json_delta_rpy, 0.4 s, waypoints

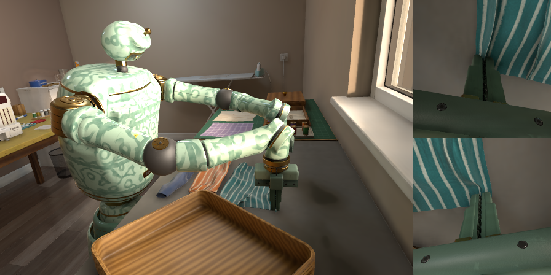R 658 -138 14, -2 3 -100, 99 13 -1, 2. L 641 101 14, 0 -2 -100, -100 8 0, 2. Base. Camera 718 -804 454, -33 89 -33, 94 32 -8

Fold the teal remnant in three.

{"right": {"position": {"x": -4.9, "y": -0.9, "z": 16.4}, "rotation": {"roll": 1.2, "pitch": -0.2, "yaw": -0.9}, "grip": 0.02}, "left": {"position": {"x": -3.9, "y": 0.1, "z": 10.9}, "rotation": {"roll": -1.7, "pitch": 0.7, "yaw": 0.3}, "grip": 0.03}, "base": {"forward": 0.0, "left": 0.1, "turn_left": 0.0}}
